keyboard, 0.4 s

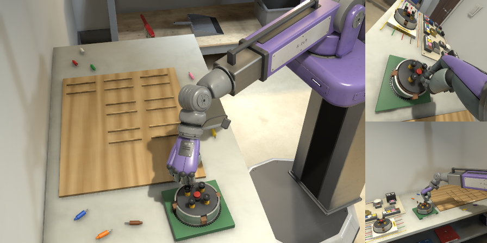R 21 901 757, 1 100 0, -25 0 -97, 0, tips 14 48 119, 23 47 119, 4 33 114, -8 29 64, -17 31 57. Base. Camera 1847, 0 67 74, 100 0 0

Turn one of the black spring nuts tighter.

> d2 w4 thumb -2 -1 -1 index 1 0 0 middle -2 -2 -1
